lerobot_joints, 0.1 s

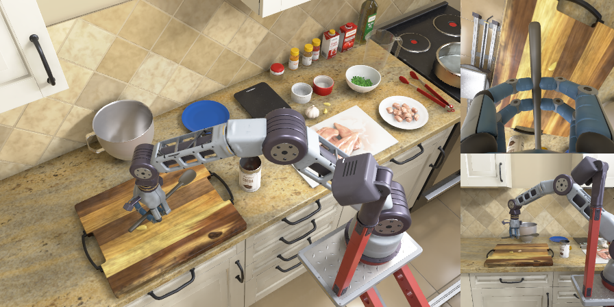R joints -55 42 72 0 61 35, 649 570 165, 5 8 -100, 94 34 8, 5, tips 18 -11 129, 18 10 129, -18 10 128, -18 -11 128. Torso joints 472. Base. Camera -145 748 1339, 56 -33 -76, -52 -85 -2
{"j1.pos": -55.2, "j2.pos": 41.7, "j3.pos": 72.2, "j4.pos": -0.1, "j5.pos": 60.7, "j6.pos": 34.9, "grip.pos": 4, "thumb_x.pos": 18.4, "thumb_y.pos": -11.3, "thumb_z.pos": 128.6, "index_x.pos": 18.4, "index_y.pos": 9.7, "index_z.pos": 128.7, "middle_x.pos": -18.4, "middle_y.pos": 9.5, "middle_z.pos": 128.5, "ring_x.pos": -18.4, "ring_y.pos": -11.3, "ring_z.pos": 128.2, "t1.pos": 471.6, "forward.pos": 0.0, "left.pos": 0.0, "turn_left.pos": 0.0}

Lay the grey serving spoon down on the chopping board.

{"j1.pos": -56.2, "j2.pos": 42.5, "j3.pos": 74.5, "j4.pos": -0.5, "j5.pos": 59.7, "j6.pos": 45.2, "grip.pos": 0, "thumb_x.pos": 18.4, "thumb_y.pos": 5.0, "thumb_z.pos": 117.3, "index_x.pos": 18.4, "index_y.pos": -17.1, "index_z.pos": 107.9, "middle_x.pos": -18.4, "middle_y.pos": -17.4, "middle_z.pos": 107.5, "ring_x.pos": -18.4, "ring_y.pos": 15.7, "ring_z.pos": 108.2, "t1.pos": 471.7, "forward.pos": 0.0, "left.pos": 0.0, "turn_left.pos": 0.0}
